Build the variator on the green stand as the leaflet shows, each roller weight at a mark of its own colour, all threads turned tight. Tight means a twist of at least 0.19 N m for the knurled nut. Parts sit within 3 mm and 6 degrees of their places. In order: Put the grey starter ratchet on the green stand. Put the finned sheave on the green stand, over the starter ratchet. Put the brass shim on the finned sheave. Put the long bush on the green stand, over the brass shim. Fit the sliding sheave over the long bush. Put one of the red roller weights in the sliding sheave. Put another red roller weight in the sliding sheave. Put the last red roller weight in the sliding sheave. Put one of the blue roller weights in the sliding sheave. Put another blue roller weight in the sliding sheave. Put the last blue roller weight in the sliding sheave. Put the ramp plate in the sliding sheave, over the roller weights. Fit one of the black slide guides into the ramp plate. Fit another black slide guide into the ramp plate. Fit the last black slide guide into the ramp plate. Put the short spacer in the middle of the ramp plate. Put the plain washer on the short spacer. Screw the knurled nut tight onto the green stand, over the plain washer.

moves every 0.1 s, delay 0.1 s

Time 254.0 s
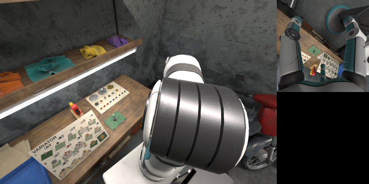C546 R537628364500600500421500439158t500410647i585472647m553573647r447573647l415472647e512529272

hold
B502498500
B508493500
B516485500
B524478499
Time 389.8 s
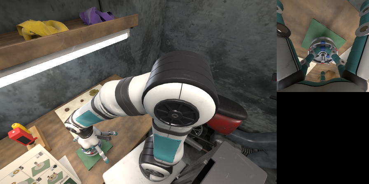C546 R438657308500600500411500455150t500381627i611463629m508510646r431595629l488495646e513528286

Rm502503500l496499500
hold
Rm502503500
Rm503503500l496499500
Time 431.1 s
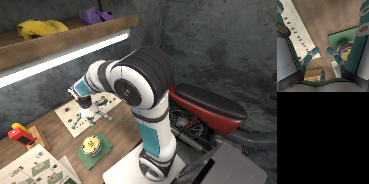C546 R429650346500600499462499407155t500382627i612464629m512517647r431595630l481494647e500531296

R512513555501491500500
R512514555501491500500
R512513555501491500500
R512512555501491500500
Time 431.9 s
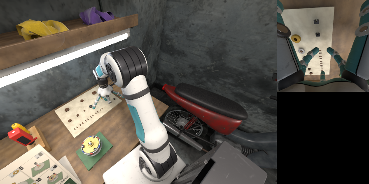C546 R439661394500600499488499401155t500382627i612464629m512517647r431595630l481494647e489542322

R504508515
hold
hold
hold
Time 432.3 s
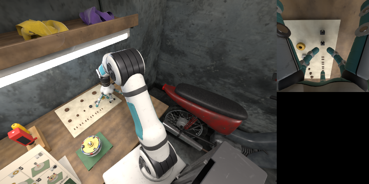C546 R440664399500600500490500400155t500382627i612464629m512517647r431595630l481494647e487545328

hold
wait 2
R500509500500499500500
R500519500
R501520500
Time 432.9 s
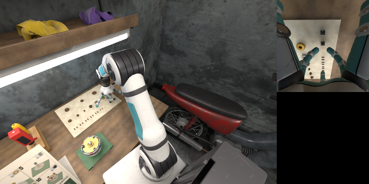C546 R440666400500600500491500400155t500382627i612464629m512517647r431595630l481494647e487546329

R501514500
R501507500
hold
hold
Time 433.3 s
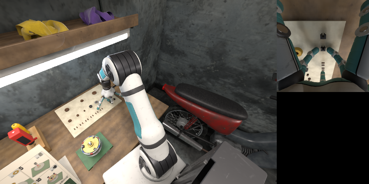C546 R440673400500600500491500400155t500382627i612464629m512517647r431595630l481494647e485549331

hold
Rm498498500l503501500
hold
Rm498498500
Rm498497500l503501500
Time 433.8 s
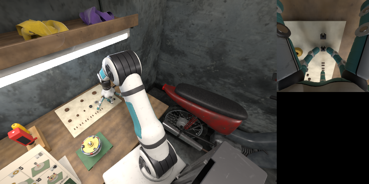C546 R440673400500600500491500400153t500382627i612464629m511515647r431595630l483495647e485549331

Rl503501500
Rm498497500
Rl503501500
Rm498498500l503501500
Rm498497500
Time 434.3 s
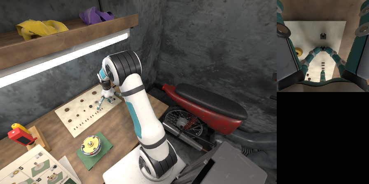C546 R440673400500600500491500400151t500382627i612464629m509513647r431595630l485495647e485549331

Rl503501500
Rm498497499l504501499
Rm497496498
R501498499m497497498
R501492498
R501484495500499500500
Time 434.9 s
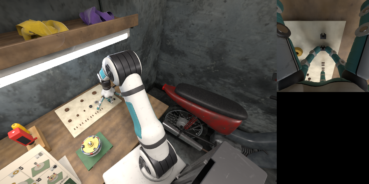C546 R440672400500600500491500400150t500382627i612464629m509511648r431595630l487495648e485548331

R499480480500496500500
R496480462500493500500
R495480451500491500500
R494480446500489500500
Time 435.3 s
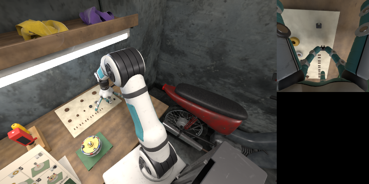C546 R439665390500600500497500400150t500382627i612464629m509511648r431595630l487495648e488543323

R494479444499489500500
R494477445499489500500
R495478445499489500500
R495481443499489500500
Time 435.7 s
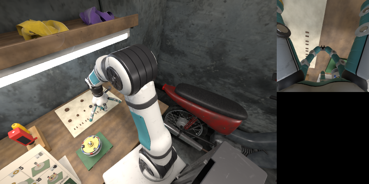C546 R436656367500600501514501401150t500382627i612464629m509511648r431595630l487495648e494534307

R495485442499489500500
R496488442499489500500
R498490441499488500500
R500492443499489500500
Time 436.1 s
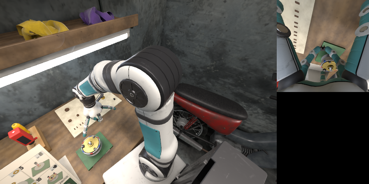C546 R433649341500600501530501405150t500382627i612464629m509511648r431595630l487495648e504530293

R501499453499492500500
R501505466498494500500
R500505483
hold
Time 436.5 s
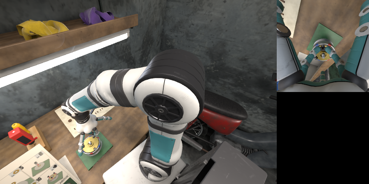C546 R433649320500600501543500410150t500382627i612464629m509511648r431595630l487495648e511529287

R501500500
hold
hold
hold
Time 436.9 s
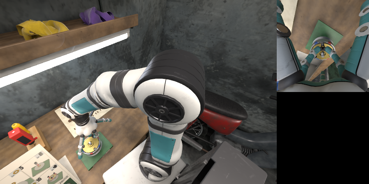C546 R433649319500600500543500410150t500382627i612464629m509511648r431595630l487495648e511529287

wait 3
R500502501500498500500
R500505501500497500500
R501505501
R501503501
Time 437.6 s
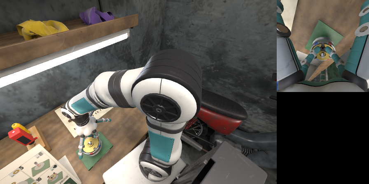C546 R433650319500600500545499411150t500382627i612464629m509511648r431595630l487495648e509529288

R501503501
R501503501
R501503501
R501503500
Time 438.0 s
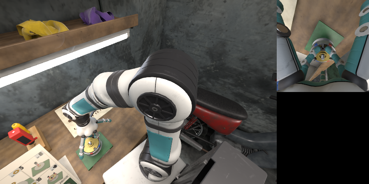C546 R433652320500600500546500411150t500382627i612464629m509511648r431595630l487495648e508529288

hold
hold
hold
Rm502502500l497499500
